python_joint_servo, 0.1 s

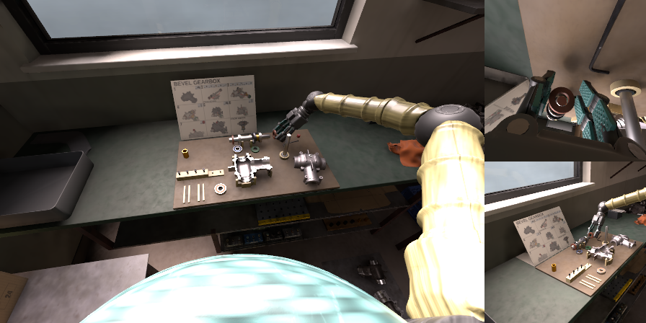R joints 90 39 65 66 143 61 89, 899 -220 62, -7 63 -78, -99 -11 0, 46. Torso joints 709. Base. Head -2 49. Camera 128 -3 735, 66 -2 -75, -3 -100 0
arm.servo_j([1.567, 0.675, 1.142, 1.150, 2.503, 1.068, 1.559])
arm.gripper.move(0.046)
torso.move(0.709)
base.move(0.000, 0.000, 0.000)
head.move(-0.031, 0.851)

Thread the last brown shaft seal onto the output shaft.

arm.servo_j([1.567, 0.676, 1.142, 1.153, 2.502, 1.067, 1.558])
arm.gripper.move(0.035)
